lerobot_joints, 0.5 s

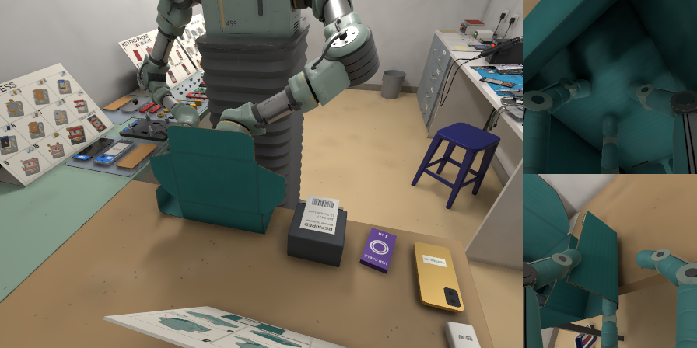R joints -2 40 -56 115 -47 -50 -96, 411 -149 51, 93 26 -26, -15 -37 -91, 65, tips 0 -43 147, 35 20 147, -34 19 147. L joints 76 21 -114 90 96 -72 -91, 469 95 18, 0 0 -100, 99 -11 0, 45, tips 0 30 146, 27 -15 147, -27 -15 147. Torso joints 484. Base. Camera 984 330 555, -75 -26 -61, -29 95 -4
{"right_j1.pos": -2.4, "right_j2.pos": 40.4, "right_j3.pos": -55.9, "right_j4.pos": 114.7, "right_j5.pos": -46.8, "right_j6.pos": -49.7, "right_j7.pos": -95.8, "right_grip.pos": 46, "right_thumb_x.pos": 0.0, "right_thumb_y.pos": -43.2, "right_thumb_z.pos": 146.8, "right_index_x.pos": 34.6, "right_index_y.pos": 19.8, "right_index_z.pos": 146.7, "right_middle_x.pos": -33.6, "right_middle_y.pos": 18.8, "right_middle_z.pos": 147.0, "left_j1.pos": 76.4, "left_j2.pos": 20.9, "left_j3.pos": -114.4, "left_j4.pos": 89.6, "left_j5.pos": 95.8, "left_j6.pos": -71.9, "left_j7.pos": -91.1, "left_grip.pos": 32, "left_thumb_x.pos": 0.0, "left_thumb_y.pos": 29.7, "left_thumb_z.pos": 146.4, "left_index_x.pos": 27.0, "left_index_y.pos": -14.8, "left_index_z.pos": 146.8, "left_middle_x.pos": -26.7, "left_middle_y.pos": -15.1, "left_middle_z.pos": 147.1, "t1.pos": 484.4, "forward.pos": 0.0, "left.pos": 0.0, "turn_left.pos": 0.0}

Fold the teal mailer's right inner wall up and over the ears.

{"right_j1.pos": -16.5, "right_j2.pos": 34.5, "right_j3.pos": -39.0, "right_j4.pos": 110.7, "right_j5.pos": -61.8, "right_j6.pos": -32.2, "right_j7.pos": -43.3, "right_grip.pos": 60, "right_thumb_x.pos": 0.0, "right_thumb_y.pos": -51.0, "right_thumb_z.pos": 146.2, "right_index_x.pos": 43.1, "right_index_y.pos": 25.5, "right_index_z.pos": 146.6, "right_middle_x.pos": -42.6, "right_middle_y.pos": 25.9, "right_middle_z.pos": 146.3, "left_j1.pos": 75.6, "left_j2.pos": 20.8, "left_j3.pos": -114.7, "left_j4.pos": 89.0, "left_j5.pos": 94.6, "left_j6.pos": -71.4, "left_j7.pos": -91.0, "left_grip.pos": 34, "left_thumb_x.pos": 0.0, "left_thumb_y.pos": 30.0, "left_thumb_z.pos": 146.3, "left_index_x.pos": 30.3, "left_index_y.pos": -15.8, "left_index_z.pos": 148.7, "left_middle_x.pos": -28.5, "left_middle_y.pos": -16.0, "left_middle_z.pos": 148.2, "t1.pos": 484.4, "forward.pos": 0.0, "left.pos": 0.0, "turn_left.pos": 0.0}
